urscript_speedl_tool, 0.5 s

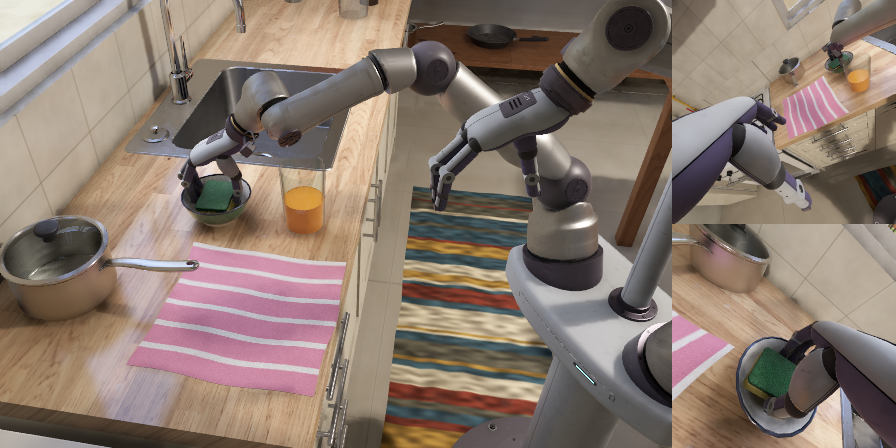R -244 730 992, 0 100 0, -99 0 12, 69, tips 16 9 137, 26 94 138, 5 95 138, -16 95 133. L 196 468 652, 0 100 0, 100 0 1, 106, tips 17 12 136, 28 -115 137, 5 -116 138, -18 -116 134. Camera 781, 0 63 78, 100 0 0

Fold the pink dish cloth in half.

speedl(in_tool([0.000, -0.002, -0.085, 0.00, 0.00, -0.02]), a=5) # right
rq_move(90) # right
set_thumb([0.000, 0.000, 0.000]) # right
set_index([0.000, 0.000, 0.000]) # right
set_middle([0.000, 0.000, 0.000]) # right
set_ring([0.000, 0.000, 0.000]) # right
speedl(in_tool([0.000, 0.000, 0.000, 0.00, 0.00, 0.00]), a=5) # left
rq_move(0) # left
set_thumb([0.000, 0.000, 0.000]) # left
set_index([0.000, 0.000, 0.000]) # left
set_middle([0.000, 0.000, 0.000]) # left
set_ring([0.000, 0.000, 0.000]) # left
